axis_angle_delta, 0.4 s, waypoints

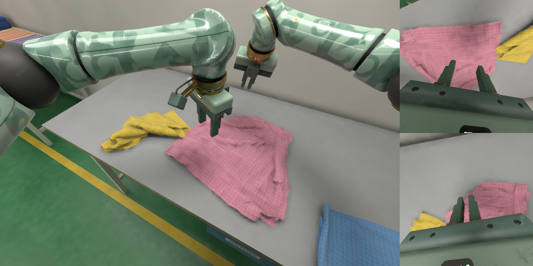R 701 -162 311, 32 -1 -95, -32 -94 -10, 11. L 504 -22 308, 5 -3 -100, 85 53 3, 47. Base. Head 0 48. Camera 198 0 616, 67 0 -74, 0 -100 0

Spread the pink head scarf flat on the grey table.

right position: 0.6 0.4 -0.2; rotation: -0.22 -0.16 0.96 11.1; gripper: 0.8
left position: 0.0 -3.6 -0.3; rotation: -0.55 -0.84 -0.03 0.7
base: 0.0 0.0 0.0
